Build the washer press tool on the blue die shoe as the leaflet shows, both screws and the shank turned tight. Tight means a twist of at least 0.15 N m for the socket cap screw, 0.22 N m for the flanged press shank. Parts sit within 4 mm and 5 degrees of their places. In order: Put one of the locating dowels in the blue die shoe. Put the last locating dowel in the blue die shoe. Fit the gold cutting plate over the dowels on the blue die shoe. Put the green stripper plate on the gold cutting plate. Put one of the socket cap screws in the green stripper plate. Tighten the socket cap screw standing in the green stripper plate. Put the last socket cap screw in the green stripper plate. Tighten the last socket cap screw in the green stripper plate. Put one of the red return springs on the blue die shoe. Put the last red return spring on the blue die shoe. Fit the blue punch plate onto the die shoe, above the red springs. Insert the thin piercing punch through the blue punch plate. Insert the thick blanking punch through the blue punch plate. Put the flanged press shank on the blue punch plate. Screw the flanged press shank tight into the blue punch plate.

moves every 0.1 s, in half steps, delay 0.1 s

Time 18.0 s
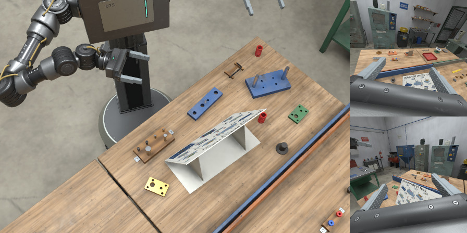C561 R480793459598507481482484403110e357805442 L589770508528529408404501471110e555732630

hold
R499500499
hold
hold
R500508477500502506500 L517522500e537534506
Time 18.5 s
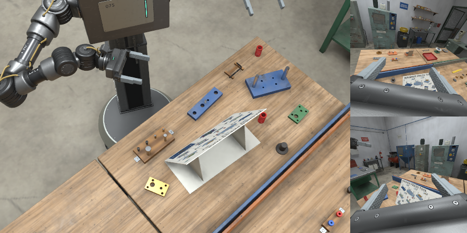C561 R480793458598507481482484403110e357805442 L589769508528529409404501471110e555732630

R498518453501506513500 L531548497503500500500e575574513
R494526443501510524500 L544574493506502503500e591590505
R489530449503514531500 L554592491508504503500
R481532453504516535500 L551604489511506503500
R476532459504516535500 L540608489514506503460
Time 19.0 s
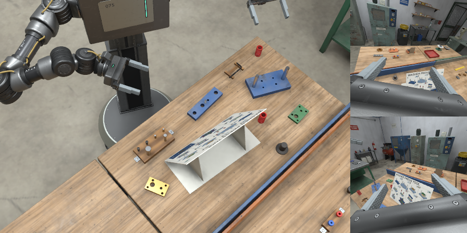C561 R479798448594522475479482404110e355796442 L598784507526533409404501473110e572748631

R470528462506516537500 L527610487516506504460
R466528463506516537500 L518614484516504504460
R469528466506514537500 L511614483516504504460
R472530469506514537500 L503614480516506504460
R469530469509516537500 L490614479516506504462
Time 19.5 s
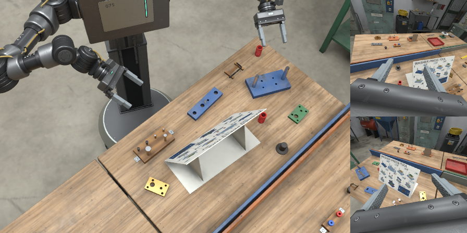C561 R471806438578551465472479406110e360777441 L605813503520545413402501478070e587762623

R466530469509516537500 L476614476514506503500
R462530468509516537500e531436508 L460608475516506501500
R460532469510516535500e530426515 L450600473516504501500
R455534466509518534500e528426520 L439596473516506504500
R449538463510520533500e528440517 L432590475516506504500
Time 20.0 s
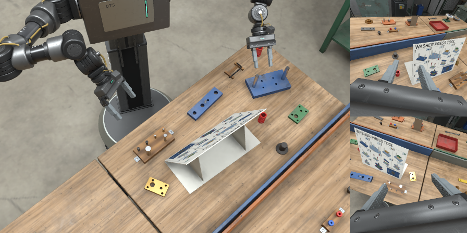C561 R462814430552576461466476409110e368761443 L598843496514557419401501483043e600775608

R439546459510522530500e520456514 L424582475516506501500
R426552452510524527500e509476508 L416578473516506501500
R419556448507526516500e484508501 L412570472516506501500
R415558449501526504500 L407566472516506501500
R412562452499524496500 L401562472516506501500
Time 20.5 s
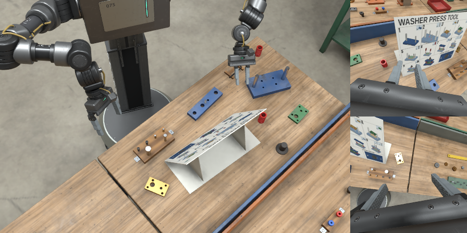C561 R446826418524589460454474415110e370753446 L578864489508568427401501489032e608794589

R412560455496524490500 L400558473516506501500
R409560458494524492500 L398554472516506501500
R409560463496524496500 L400550473516506501500
R407560469500526503500e448538513 L398548475516506501500
R404560475504526507500e462528513 L397548473517506500500e440522299
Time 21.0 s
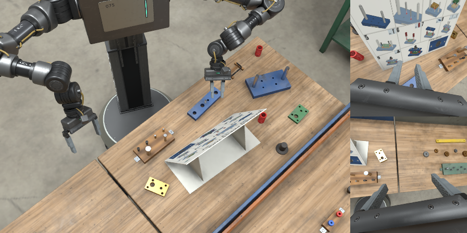C561 R422843407519586453435475428110e351768447 L551879482503577436400500495032e606818557

R405558479509524511500 L395546472517506500500e420486288
R411554485511520511500 L398542472517504500500e402462298
R426542492509512508500 L398540475517504500500e386452319
R448528499504506504500 L398540475517506500500e375452348
R472514503 L398540475516506499500e374468380
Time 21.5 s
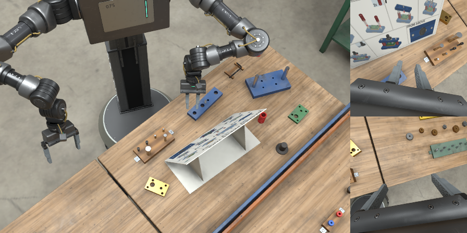C561 R399857401503590457425474440110e343774450 L524891474500585447400500500032e584816507

L400540473514504500500e387500418
R503498500 L402544471511504500500e399526445
R504502501501500501500 L416548471508502500500e421540466
L441544472504502501500e449536486
L465538479
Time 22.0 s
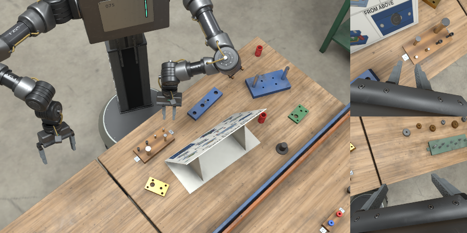C561 R396859402502591458424474440110e341776451 L498903466499590457400501504032e556817486

L486524489
R501496501
hold
hold
hold
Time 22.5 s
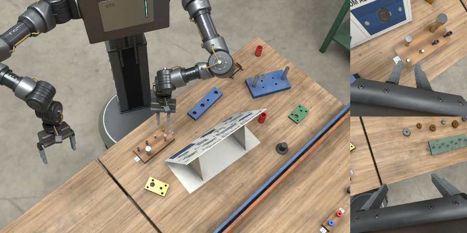C561 R396859402502591458424474440110e341775451 L494908463498591458400500505032e552821485

L500510494
R500500500 L500520489
L501528484
L501532484
L501528487
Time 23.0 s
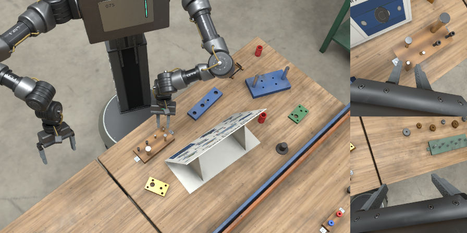C561 R396859402502591458424474440110e341775451 L494912461498591458400500505032e553823487

L501518490
L501510496
hold
hold
L500498500500500500468
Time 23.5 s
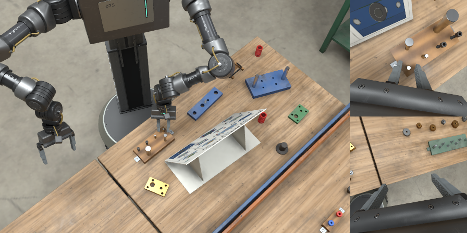C561 R396859402502591458424474440110e341775451 L494916459498591458400500505032e553826488

hold
L499500501
hold
hold
hold
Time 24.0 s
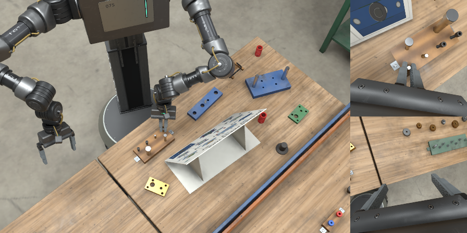C561 R396859402502591458424474440110e341775451 L494916459498591458400500505009e553826488

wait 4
L500478500
L504456501
L521448504500498500500
L545452508501494499500
L574460517501486499500
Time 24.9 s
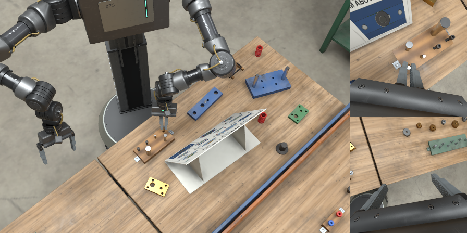C561 R396859402502591458424474440110e341775451 L495909459498591458400500504008e555821487

L595468524500480500500e568466528
L606476529500474500500e576470537
L609480532500472500500e572472544
L608484534500472500500e571474551
L603486535500472500500
